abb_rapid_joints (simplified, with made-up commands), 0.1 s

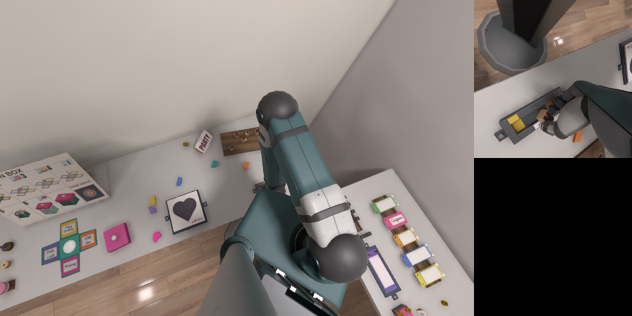R joints -50 75 135 -48 -111, 256 174 45, 72 -2 -69, -63 41 -66, 8, tips 15 29 124, 16 59 124, 7 45 62. Torso joints 859. Base. Head 31 69. Camera -12 201 984, 31 18 -93, 51 -86 0
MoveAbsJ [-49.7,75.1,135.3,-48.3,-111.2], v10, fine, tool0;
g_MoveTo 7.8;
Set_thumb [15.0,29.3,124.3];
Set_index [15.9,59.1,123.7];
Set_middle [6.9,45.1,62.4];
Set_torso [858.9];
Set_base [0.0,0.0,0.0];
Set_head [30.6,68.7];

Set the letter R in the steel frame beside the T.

MoveAbsJ [-49.7,76.2,134.4,-48.3,-111.9], v50, fine, tool0;
g_MoveTo 0.0;
Set_thumb [16.1,40.3,121.6];
Set_index [16.6,54.6,122.8];
Set_middle [6.9,45.1,62.3];
Set_base [0.2,0.0,0.0];
